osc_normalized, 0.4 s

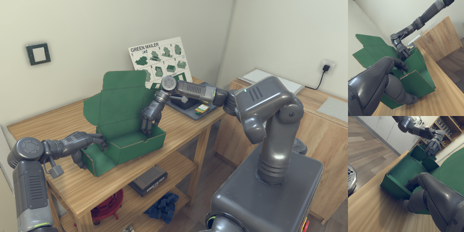R 559 -116 898, -3 15 -99, -9 98 15, 9, tips 17 32 124, 23 55 124, 6 56 123, -10 43 52, -22 42 51. L 557 157 947, 0 -49 -87, -1 87 -49, 76, tips 15 3 124, 24 -88 126, 6 -89 126, -10 -41 66, -22 -39 59. Base. Camera 10 451 1531, 50 -66 -56, -75 -65 9

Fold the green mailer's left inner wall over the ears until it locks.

[0.002, -0.002, -0.021, 0.000, 0.004, 0.000, 0.99, 0.000, 0.000, 0.000, 0.000, 0.000, 0.000, 0.000, 0.000, 0.000, 0.000, 0.000, 0.000, 0.000, 0.000, 0.000, 0.009, -0.313, -0.052, 0.000, -0.002, 0.005, -0.30, -0.002, -0.015, 0.004, 0.000, 0.013, 0.000, -0.002, 0.024, -0.006, 0.000, 0.000, -0.012, 0.005, -0.007, -0.006, 0.000, 0.000, 0.000]
